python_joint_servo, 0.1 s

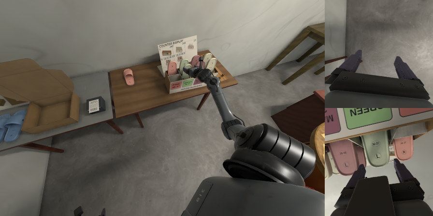R joints -3 31 38 90 -22 -37 -145, 506 -722 994, 75 -49 -44, 55 83 0, 85. L joints -29 7 0 133 31 -83 121, 325 328 867, 35 14 -93, -48 -82 -30, 94. Torso joints 469. Base. Head -49 60. Camera 204 -50 1585, 33 -37 -87, -75 -66 0
right.servo_j([-0.060, 0.543, 0.662, 1.574, -0.392, -0.640, -2.526])
right.gripper.move(0.085)
left.servo_j([-0.505, 0.122, -0.004, 2.324, 0.538, -1.453, 2.109])
left.gripper.move(0.094)
torso.move(0.469)
base.move(0.000, 0.000, 0.000)
head.move(-0.848, 1.051)

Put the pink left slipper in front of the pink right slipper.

right.servo_j([-0.069, 0.535, 0.724, 1.669, -0.479, -0.714, -2.477])
left.servo_j([-0.504, 0.123, -0.006, 2.323, 0.538, -1.453, 2.110])
